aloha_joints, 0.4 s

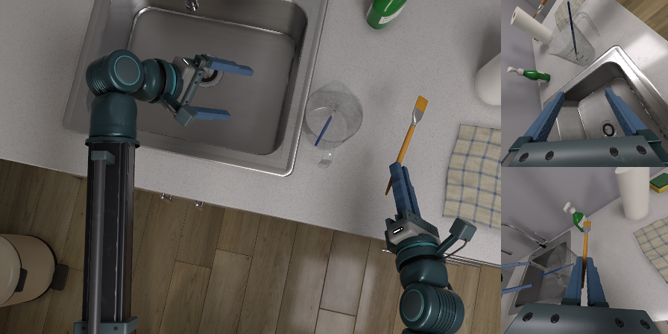R joints 19 25 33 24 -33 -166, 689 -335 937, 86 -6 -50, -39 -71 -59, 7. L joints -6 187 226 45 -85 46, 863 -80 889, 1 -71 -70, -66 52 -54, 80. Torso joints 568. Camera 588 -87 1869, 14 -1 -99, -10 -99 -1
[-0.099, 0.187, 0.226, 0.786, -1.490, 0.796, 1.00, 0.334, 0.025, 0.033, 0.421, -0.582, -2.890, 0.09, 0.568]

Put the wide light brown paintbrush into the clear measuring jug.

[-0.099, 0.187, 0.226, 0.786, -1.490, 0.796, 1.00, 0.375, 0.029, 0.036, 0.739, -0.651, -2.892, 0.01, 0.568]
